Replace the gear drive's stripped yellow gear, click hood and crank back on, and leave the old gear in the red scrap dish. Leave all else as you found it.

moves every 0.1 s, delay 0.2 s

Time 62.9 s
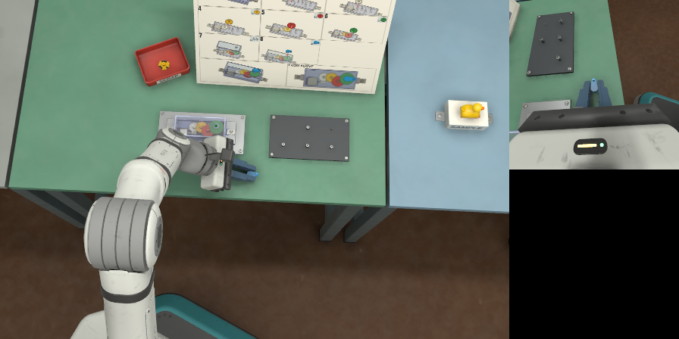C575 R505818329571571496495500400013e460701278

R486470520
R479474528
R474481534
R473489536
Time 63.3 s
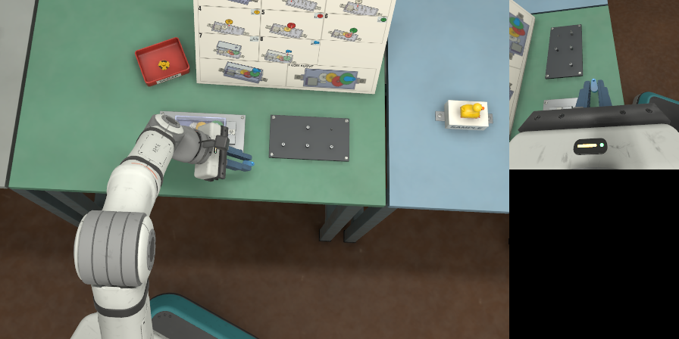C575 R502806334571571496495500400013e458697273

R475498535
R478504531
R485509521
R493511510
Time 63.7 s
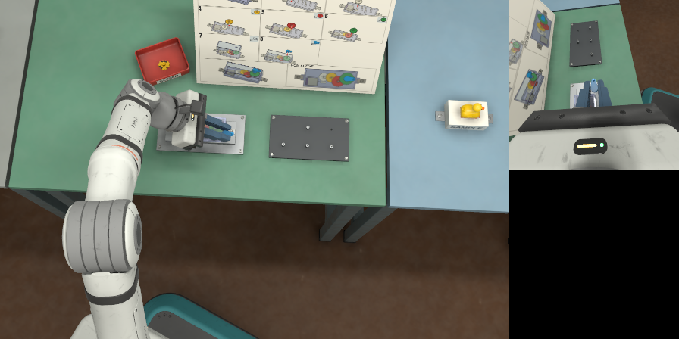C575 R492801348571571496494499400013e452702279

R498507503
hold
hold
hold
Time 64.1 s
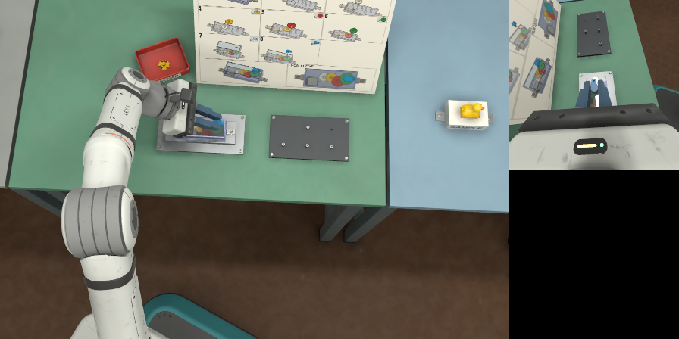C575 R487805355571570496495499400013e450707284

hold
R500501500
R500502500
R500503500
R500503500
R500503500
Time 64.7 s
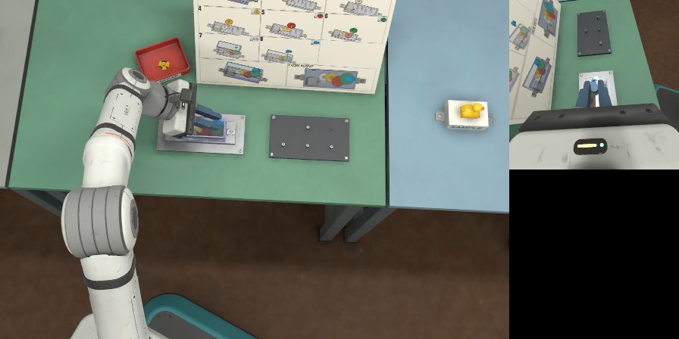C575 R487805355571570496495500400013e450707284

R500503500
R500503499
hold
hold
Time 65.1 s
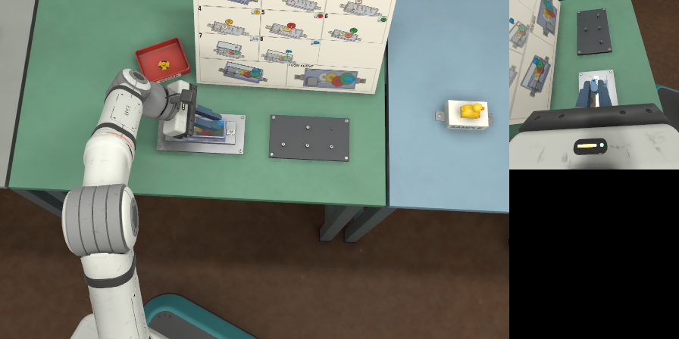C575 R487806356571571496495500400013e450708285

hold
R501504500
R501507500
R501511500
R501513500
